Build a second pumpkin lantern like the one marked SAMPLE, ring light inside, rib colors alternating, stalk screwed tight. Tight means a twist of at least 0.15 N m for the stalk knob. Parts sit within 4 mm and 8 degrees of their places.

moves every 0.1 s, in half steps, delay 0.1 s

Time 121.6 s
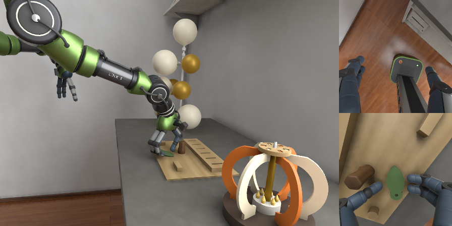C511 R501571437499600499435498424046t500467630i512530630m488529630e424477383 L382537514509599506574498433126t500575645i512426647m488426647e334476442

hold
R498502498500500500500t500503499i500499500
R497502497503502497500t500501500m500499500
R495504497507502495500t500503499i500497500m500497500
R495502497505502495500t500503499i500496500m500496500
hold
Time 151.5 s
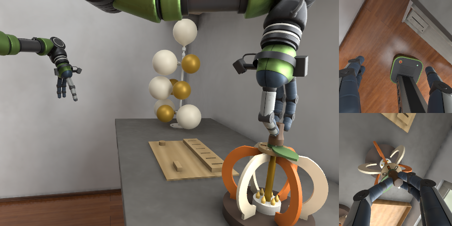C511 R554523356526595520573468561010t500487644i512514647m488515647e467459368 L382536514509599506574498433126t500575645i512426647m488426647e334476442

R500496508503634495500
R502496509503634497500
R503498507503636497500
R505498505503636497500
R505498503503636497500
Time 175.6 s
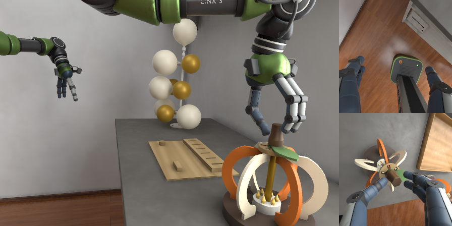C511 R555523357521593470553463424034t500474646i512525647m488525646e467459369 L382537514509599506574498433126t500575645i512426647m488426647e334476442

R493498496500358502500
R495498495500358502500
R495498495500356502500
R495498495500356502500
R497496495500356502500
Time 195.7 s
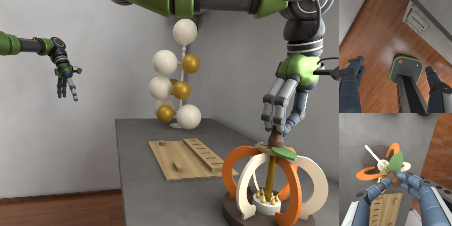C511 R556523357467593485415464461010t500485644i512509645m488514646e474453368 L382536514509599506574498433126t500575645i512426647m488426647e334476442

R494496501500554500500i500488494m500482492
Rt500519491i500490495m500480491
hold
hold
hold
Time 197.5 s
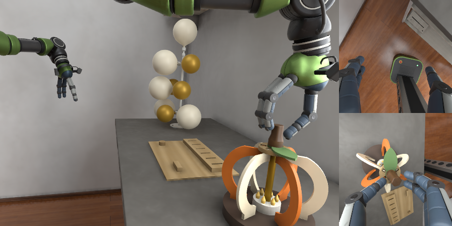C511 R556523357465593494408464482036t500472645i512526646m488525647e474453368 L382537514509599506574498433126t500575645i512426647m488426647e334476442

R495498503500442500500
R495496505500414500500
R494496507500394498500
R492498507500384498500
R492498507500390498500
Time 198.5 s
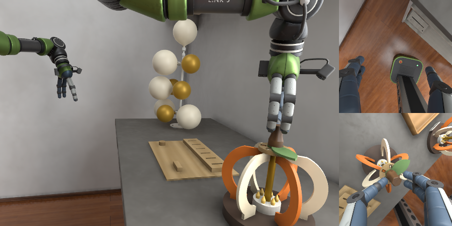C511 R555523358488593466468464412033t500474646i512525647m488525647e470457369 L382537514509599506574498433126t500575645i512426647m488426647e334476442

hold
hold
hold
Rt500505500i500496500m500494499
Ri500495500
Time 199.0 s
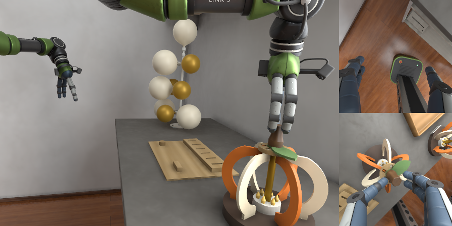C511 R555523358488594467470465411032t500475646i512524647m488524647e470456369 L382537514509599506574498433126t500575645i512426647m488426647e334476442

Rt500505500m500494500
R498498502t500505500i500495500m500495500
Rt500505500i500495500m500495500
Rt500505500i500495500m500495500
Rt500500499i500495500m500495500
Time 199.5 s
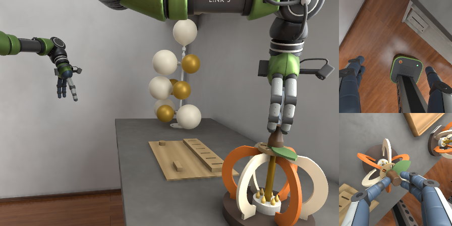C511 R555523358488594467470465411017t500482646i512517647m488516647e471456369 L382537514509599506574498433126t500575645i512426647m488426647e334476442

R496498499t500499499i500495500m500495500
Ri500500499m500495500
Rt500506499i500497499m500497499
Rt500516494i500491496m500492496
Rt500524490i500484494m500486493
R498498500498504500500t500521491
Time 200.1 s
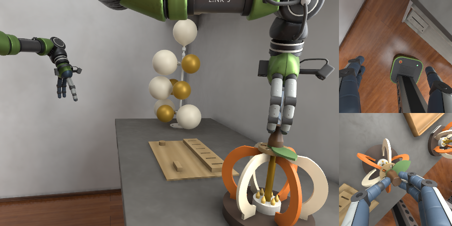C511 R555523358488594467470465411013t500483645i512514646m488512647e470456369 L382537514509599506574498433126t500575645i512426647m488426647e334476442

R498496498498520500500
R499496496498542500500t500520491i500484493m500485493
R501496494500572500500t500522489i500482492m500484492
R501496494500598500500
R504496493500614500500m500485493
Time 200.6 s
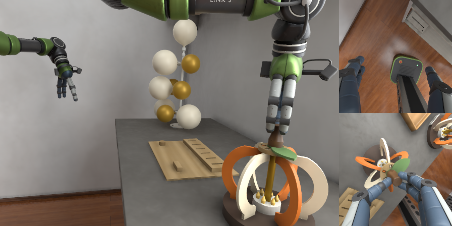C511 R555523358482593469454464419010t500485644i512514646m488510646e471455369 L382537514509599506574498433126t500575645i512426647m488426647e334476442

R502496492498620500500t500521490
R500496492498606498500
R497496493498586498500
R495496497498554500500i500485493m500481491
hold
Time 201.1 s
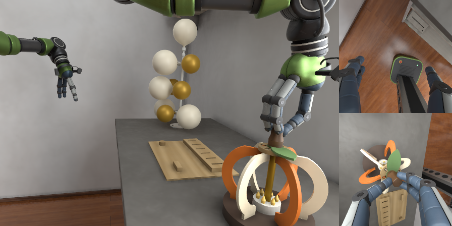C511 R556523357466593489411464471010t500486644i512511645m488514647e474453368 L382536514509599506574498433126t500575645i512426647m488426647e334476442

Rt500520491i500488494m500478489
R494498501500506500500
hold
hold
Rt500510496i500494498m500488495
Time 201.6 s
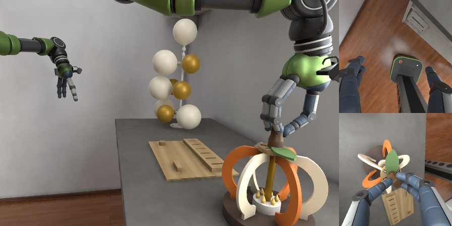C511 R556523357465594493408465482009t500486644i512510645m488514647e474453367 L382537514509599506574498433126t500575645i512426647m488426647e334476442

Rt500501500i500500501m500499500
Rt500498500i500502500m500501500
R493498503t500497500i500503500m500502500
Rt500497499i500504499m500503499
Rt500492500i500510500m500511499
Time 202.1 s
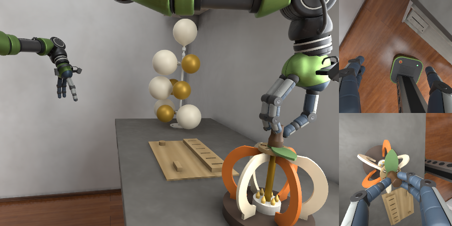C511 R556523357465593494408465482016t500482644i512513645m488517647e474453368 L382537514509599506574498433126t500575645i512426647m488426647e334476442

Rt500490501i500513500m500509499
Rt500490502i500511501
Rt500497501i500505501m500502500
Rt500501501
R496496499500490500500
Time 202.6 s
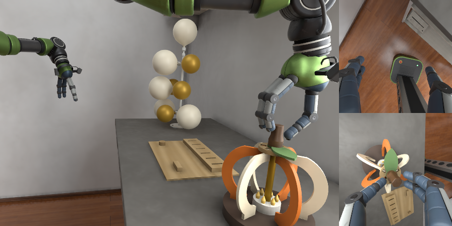C511 R556523357465593494408464482036t500472645i512525646m488525647e474453368 L382537514509599506574498433126t500575645i512426647m488426647e334476442

R496496501500470500500
R495496503500442500500
R494498507500414500500
R494498507500394500500
R492498507500384500500
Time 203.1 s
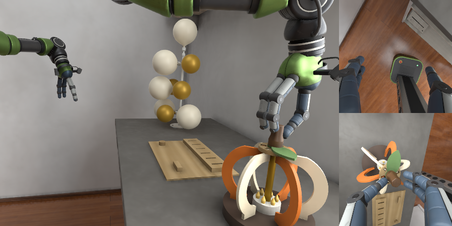C511 R555523357469593482420464453033t500474646i512525646m488525647e473454368 L382537514509599506574498433126t500575645i512426647m488426647e334476442

R493498505500390500500
R495498505500406498500
R495498503502432498500
hold
hold
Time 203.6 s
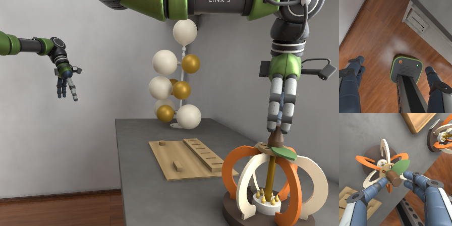C511 R555523358487593467466464413033t500474646i512525646m488525647e471456369 L382537514509599506574498433126t500575645i512426647m488426647e334476442

R498498500500494500500
hold
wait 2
Rt500504500i500496500m500496500
Rt500505500i500495500m500495500
Rt500505500m500495500
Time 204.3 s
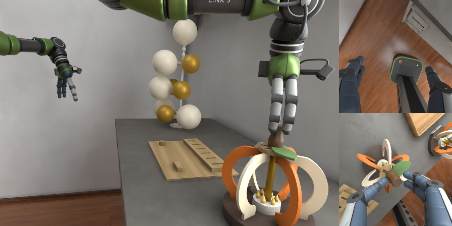C511 R555523358489593466470464412030t500476646i512523646m488524647e471456369 L382537514509599506574498433126t500575645i512426647m488426647e334476442

Rt500505500i500495500m500495500
Rt500505500i500495500m500495500
Rt500505500m500495500
Rt500500499i500495500m500495500
Rt500499499i500495500m500495500
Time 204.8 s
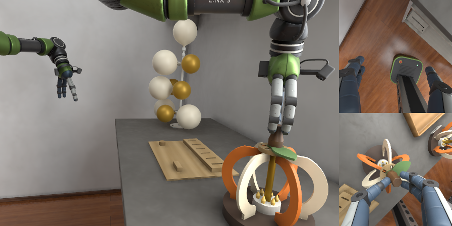C511 R555523358489593466470464412018t500481646i512517646m488516647e471456369 L382537514509599506574498433126t500575645i512426647m488426647e334476442

Ri500495500m500495500
Ri500495500m500494500
Rt500505499i500497499m500497499
Rt500514495i500492496m500491496
Rt500523490i500486493m500485492
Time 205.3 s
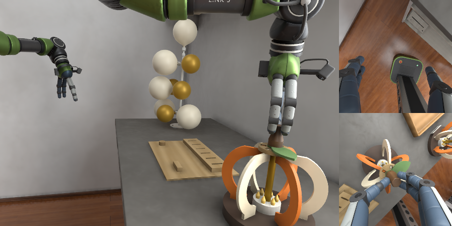C511 R555523357489593466470464412015t500480645i512512647m488512647e471456369 L382536514509599506574498433126t500575645i512426647m488426647e334476442

Rt500523489i500483492m500483492
R496496501500504500500t500522490i500483492m500483492
R498494500500520500500
R498494500500542500500i500483492
R498492498500572500500
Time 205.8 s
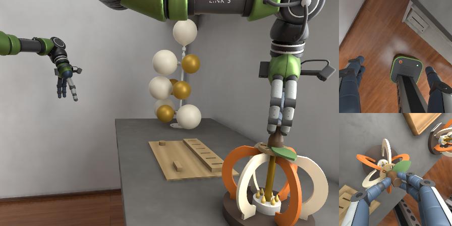C511 R555524358487594467465465413011t500483644i512511646m488511646e471456369 L382536514509599506574498433126t500575645i512426647m488426647e334476442

R501494496498598500500
R501494496498614500500
R499494496500618500500m500481491
R497494497500604500500i500488494m500479489
R494494499500584500500
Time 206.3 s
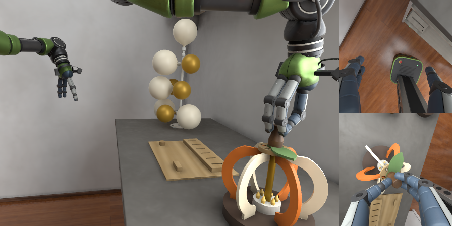C511 R556523357467593486415464461008t500485643i512506644m488514648e474453368 L382536514509599506574498433126t500575645i512426647m488426647e334476442

R493494503498554500500i500493497m500476488
hold
hold
Rt500519492i500496498m500475487
hold
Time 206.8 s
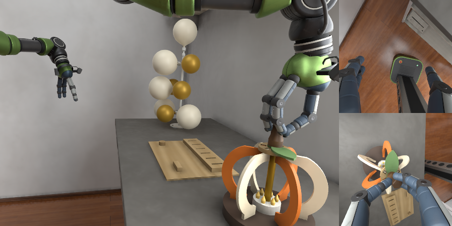C511 R556523356465593493408464482007t500485643i512503643m488515648e474453368 L382536514509599506574498433126t500575645i512426647m488426647e334476442

hold
Rt500510496i500498499m500486494
Rt500499500i500499500m500499500
Rt500498500i500502500m500501500
Rt500497500i500503500m500502500
Rt500497500i500505500m500504499
Rt500492501i500516502m500511499
Rt500486502i500525503m500511499
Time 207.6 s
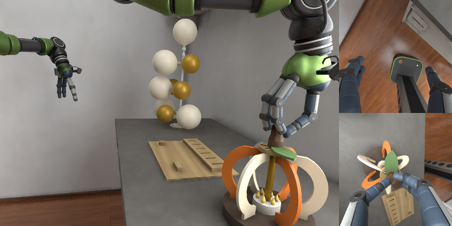C511 R556523356465593493408464483013t500481643i512504643m488518648e474453368 L382536514509599506574498433126t500575645i512426647m488426647e334476442

Rt500489501i500526502m500508499
Rt500495501i500518501
Rt500501501i500505501
R498500498502494498500i500498501
R497502497507484495500t500502500
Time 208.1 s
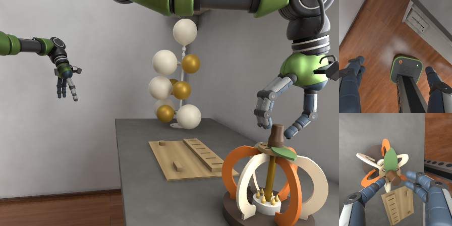C511 R556523357465593493408464482041t500471645i512531646m488527646e474453368 L382537514509599506574498433126t500575645i512426647m488426647e333476442

R496504499512470490500i500497500
R494504501518454485500
R493506503520438482500
R493508503521428480500
R494510501521420478500
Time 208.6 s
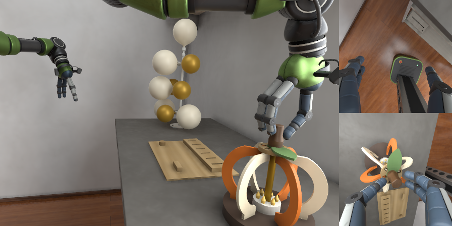C511 R556524357474596494415474454038t500472645i512528647m488527646e469457366 L382537514509599506574498433126t500575645i512426647m488426647e334476442

R496510501519418478500
R496510501515420477500
R496510501513424478500
R495508503510436482500
R496506501505450485500
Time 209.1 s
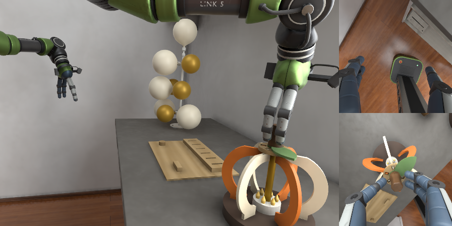C511 R555527357492600495451492413038t500472645i512528647m488527646e467458363 L382537514509599506574498433126t500575645i512426647m488426647e334476442

R498502502505466489500
hold
hold
hold
hold
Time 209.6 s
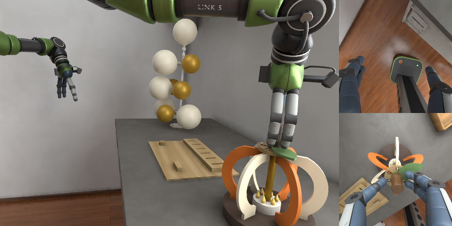C511 R556528358499600497468497405038t500472645i512528647m488527646e467458362 L382537514509599506574498433126t500575645i512426647m488426647e334476442

hold
R496500499498500500500i500499500
R494502499t500506499i500495499m500496499
Rt500503500i500496500m500497500
R496500499t500504500i500495500m500496500
Rt500503501i500496501m500496501
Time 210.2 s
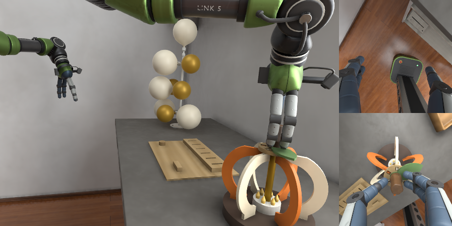C511 R555528357499600496468496405031t500476645i512524646m488525646e467458362 L382537514509599506574498433126t500575645i512426647m488426647e334476442

Rt500504500i500495500m500496500
Rt500504500i500495500m500495500
Rt500505500i500494500m500495500
Rt500505500i500495500m500495500
Rt500499500i500494500m500495500
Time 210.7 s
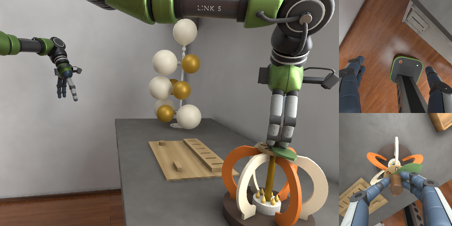C511 R555529357499600496468496405021t500480646i512518647m488519647e467458362 L382537514509599506574498433126t500575645i512426647m488426647e334476442

Ri500500499m500498500
Rt500510496i500492497m500493498
Rt500521492i500486494m500488495
R498498502500504500500t500527488i500481492m500483492
R498496500500522500500t500524489m500483493
R496496499500546500500i500481492m500483493
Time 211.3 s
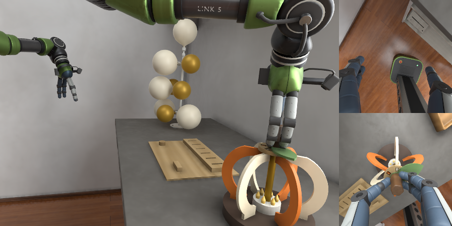C511 R555529357499600496467496406016t500483645i512515646m488516646e467458362 L382537514509599506574498433126t500575645i512426647m488426647e334476442

R497494497500570500500
R497494497500586500500i500482493
R496494499500588500500
R494496501500580498500i500485494m500481492
R493494505500556498500i500489495
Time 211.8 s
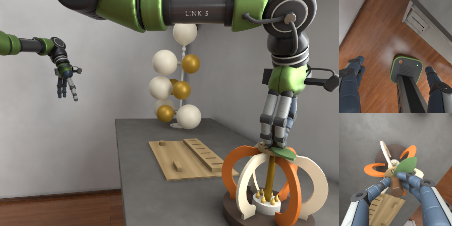C511 R556529356496600497426495433014t500483645i512510645m488517646e461463364 L382536514509599506574498433126t500575645i512426647m488426647e334476442

hold
R492494507t500523489i500492496m500479491
hold
hold
hold
R492496507500516500500
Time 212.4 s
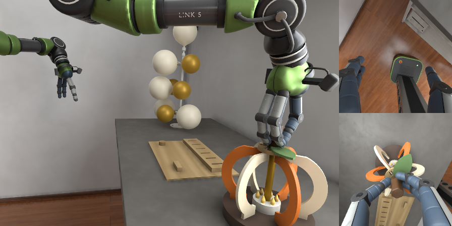C511 R556529356497600498415496447013t500483644i512509645m488519646e458465366 L382536514509599506574498433126t500575645i512426647m488426647e334476442

R492496507500528500500
R492496507500536500500i500493497m500477490
R492494507500534500500
R492496507500524500500
R492496507
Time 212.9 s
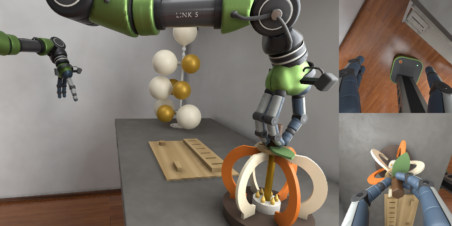C511 R556529356496600498407496463013t500484644i512508645m488520647e457465367 L382536514509599506574498433126t500575645i512426647m488426647e334476442

Rt500521490i500496498m500474489
R492496507502504500500
Ri500499500
hold
hold
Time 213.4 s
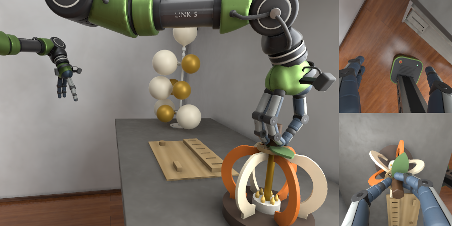C511 R556529356496600498406496467011t500485644i512506644m488520647e456466367 L382536514509599506574498433126t500575645i512426647m488426647e334476442

Rt500511496i500499500m500486496
Rt500500499i500500499m500499500
Rt500498500i500502500m500501500
Rt500498500i500503500m500502500
Rt500497500i500505500m500503499
Rt500492500i500516501m500508499
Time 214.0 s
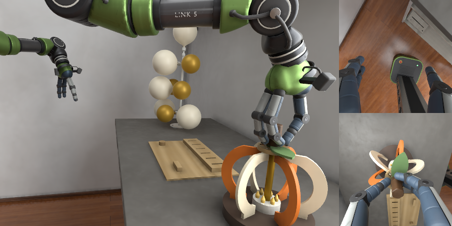C511 R556529356496600498406496467016t500482644i512507644m488522647e456466367 L382536514509599506574498433126t500575645i512426647m488426647e334476442

Rt500487501i500521502m500509500
R494500507t500488501i500523502m500505500
Rt500494501i500515501
Ri500505501
R498486498t500501500i500498500
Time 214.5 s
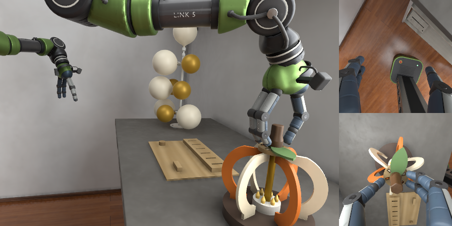C511 R555529358496600499406496467045t500469645i512532646m488530647e456466367 L382537514509599506574498433126t500575645i512426647m488426647e334476442

R497464497
R487440505499496494500
R471422520501486488500i500499500
R441426544501472478500
R407446568499458467500
